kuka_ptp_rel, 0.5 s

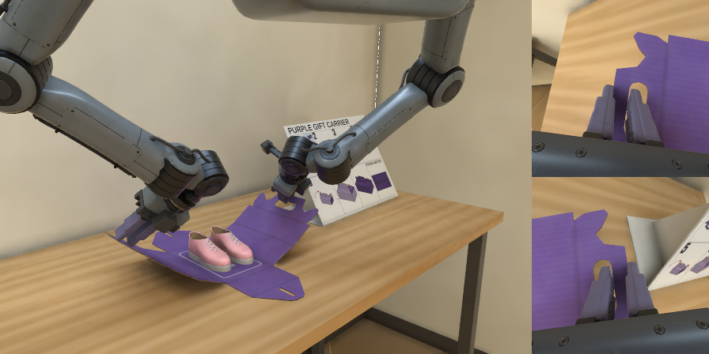R joints 36 32 -101 91 55 -72 -164, 477 -191 115, 72 -30 -63, 21 -77 60, 18. L joints 43 33 -114 100 28 -105 -109, 364 235 114, 47 62 -63, 21 -77 -60, 18. Torso joints 617. Base. Camera -553 415 450, 86 -46 -24, -47 -88 0

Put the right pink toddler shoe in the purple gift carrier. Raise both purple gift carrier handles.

R: PTP_REL {A1 -17.54, A2 7.81, A3 34.06, A4 -4.01, A5 -47.01, A6 30.15, A7 32.65}
R: GRIP(40.5)
L: PTP_REL {A1 -11.27, A2 12.21, A3 6.86, A4 -1.24, A5 5.30, A6 34.81, A7 8.84}
L: GRIP(40.3)
